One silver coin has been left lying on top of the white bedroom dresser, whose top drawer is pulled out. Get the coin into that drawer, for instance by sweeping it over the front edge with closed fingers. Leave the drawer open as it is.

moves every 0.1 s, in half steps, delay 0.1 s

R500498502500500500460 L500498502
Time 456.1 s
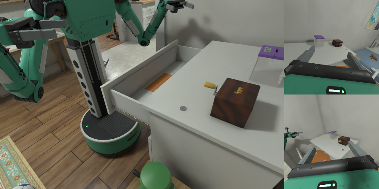C538 R447522365598506517517498402110e364594399 L558536495531507405405496469110e500604590

R510506500503500505460
R527518497508502514465 L498498502
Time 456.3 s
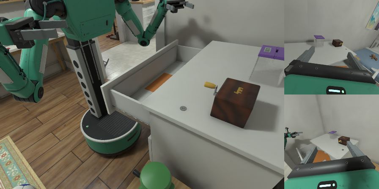C538 R447522365598507517518498402089e364594399 L559536495531507405405496469110e500604590

R546532494512504525500
R561542491515506531500
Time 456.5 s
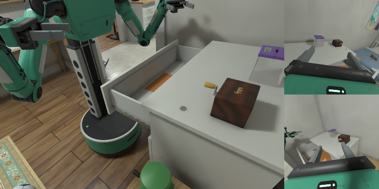C538 R451524365598512517517503401065e363593398 L558536495531507405405496469110e500604590

R567546490514510535500
R569548488514512535500e514462460
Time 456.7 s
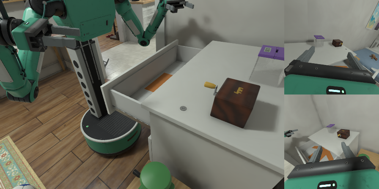C538 R458529364596523516514510401065e362590395 L558536495531507405405496469110e500604590

R571550489512514535500e525464462
R571552489510514536500e534464461
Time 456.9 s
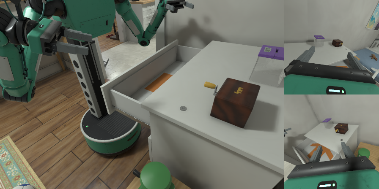C538 R466534362593535513508516402065e363586391 L558536495531507405405496469110e500604590

R569552488508516536500e543466463
R569554488508520534500
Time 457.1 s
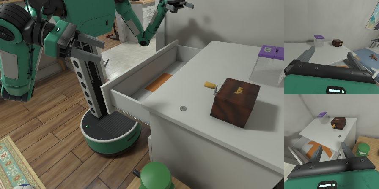C538 R474540361588547510500520402065e367582387 L558536495531507405405496469110e500604590

R571554489506522534500
R571554489504522533500
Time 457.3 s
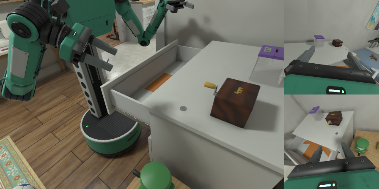C538 R481546360582557505491522403065e372579383 L558536495531507405405496469110e500604590

R573556489502524531500
R575558490502526531500
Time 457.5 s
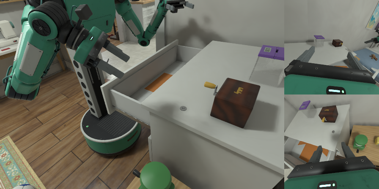C538 R489552358575566500480522404065e378576381 L558536495531507405405496469110e500604590

R575558490501528529500
R577558490501528527500e596490508
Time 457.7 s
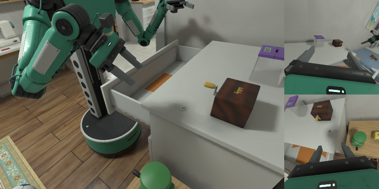C538 R497559357567574494469520407065e387574380 L558536495531507405405496469110e500604590

R579562490499530526500
R583562491498532524500
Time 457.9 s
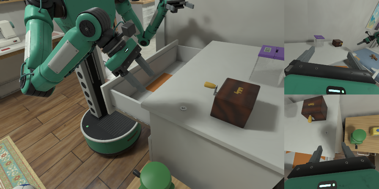C538 R506565356558580488458517411065e396573380 L558536495531508405405496469110e500604590

R585564491494532521500
R585564491494532519500
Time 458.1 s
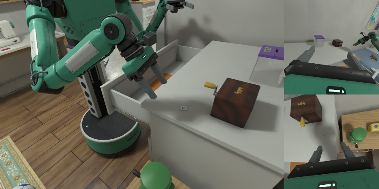C538 R515572354549585481447512416065e406572382 L558536495531507405405496469110e500604590

R581560493493530515500e584470518
R572552493492526509500e568458506
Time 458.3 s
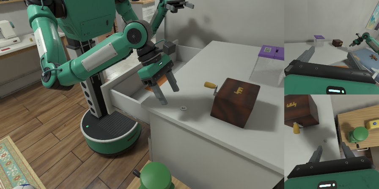C538 R524579354540588474437506423065e416570385 L559536495531507405405496469110e500604590

R556540494493522505500e553458502
R542528495493516503500e542464502
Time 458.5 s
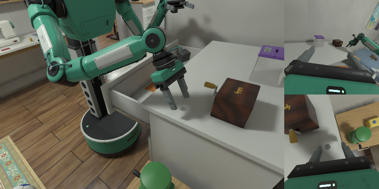C538 R532585353535588468430502429065e423566385 L559536496531507405405496469110e500604590

R527516497496510501500e530474504
R511506498 L498498502
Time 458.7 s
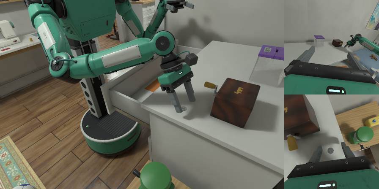C538 R536588352532588465426500432065e427562386 L559536496531507405405496469110e500604590

hold
hold
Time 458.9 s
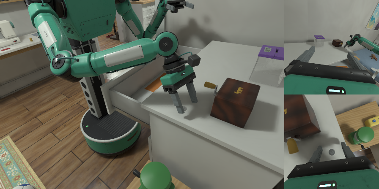C538 R537588352532588464426500433065e429560386 L559536496531507405405496469110e500604590

hold
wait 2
R498496502
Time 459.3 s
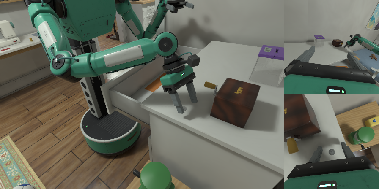C538 R537588352532588464426500433065e429561386 L559536496531507405405496469110e500604590

hold
hold
hold
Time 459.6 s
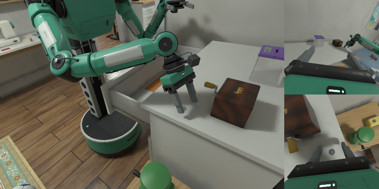C538 R537588352532588464426500433065e429561386 L559536496531507405405496469110e500604590

R498498502500500500460
R500502500500500500460
R502504498500500500460
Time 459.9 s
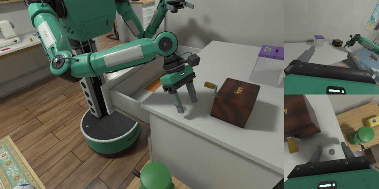C538 R537588352532588464426500433056e429561386 L559536496531507405405496469110e500604590

R505506497500500500480
R505506497
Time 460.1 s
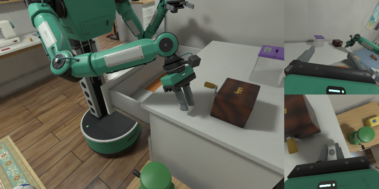C538 R537589352532588464426500433016e429561386 L559536496531507405405496469110e500604590

R505508497
R505506497e508490499
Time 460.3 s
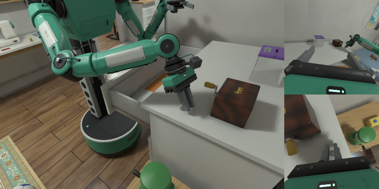C538 R538590352532588464426500433015e430560387 L559536496531507405405496469110e500604590

R505506497e506490499
R500506498e504494499
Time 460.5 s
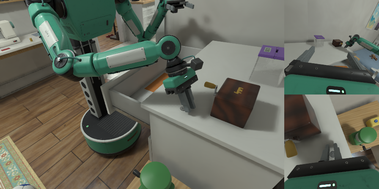C538 R539591352532588465426500433015e430560387 L559536496531507405405496469110e500604590

R498510502e502498500
R496510499e500496498
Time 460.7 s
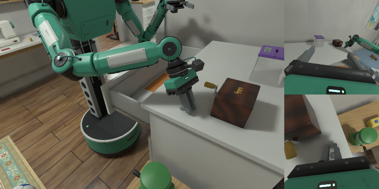C538 R539592351532588464426500433015e431559386 L559536496531507405405496469110e500604590

R498510500e500496500
R498498500e506500503
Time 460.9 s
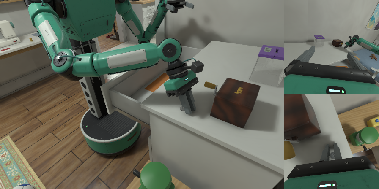C538 R539592351532588464426500433015e430559386 L559536496531507405405496469110e500604590

hold
hold
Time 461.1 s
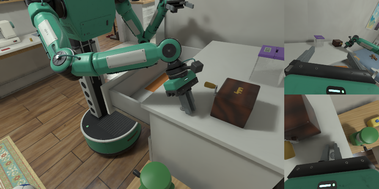C538 R539592351532588464426500433015e430559386 L558536496531507405405496469110e500604590

hold
hold
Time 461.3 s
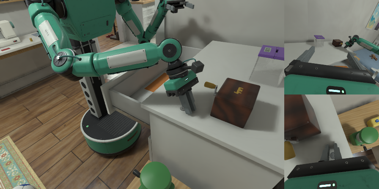C538 R539592351532588464426500433015e430559386 L559536496531507405405496469110e500604590

hold
R488500512
R477502526
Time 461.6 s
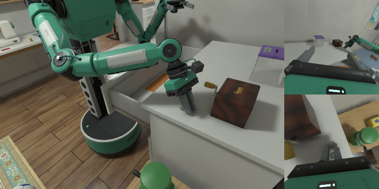C538 R539592351532588464426500433015e430559386 L559536496531507405405496469110e500604590

R468504541502504502500
R464504550505506505500
